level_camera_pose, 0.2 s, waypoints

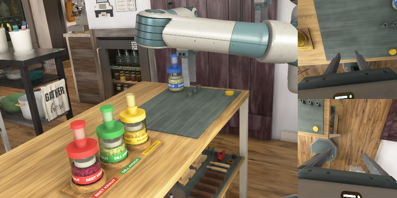R 564 255 1621, 0 100 0, 53 0 85, 128. L 132 368 1196, -1 100 -1, 48 1 88, 58. Base. Camera 532, -3 34 94, 100 10 0
R641564655500600500553500585128 L533592549499600499548501588058 B500500500

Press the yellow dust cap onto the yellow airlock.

L546600563500600500549500587058
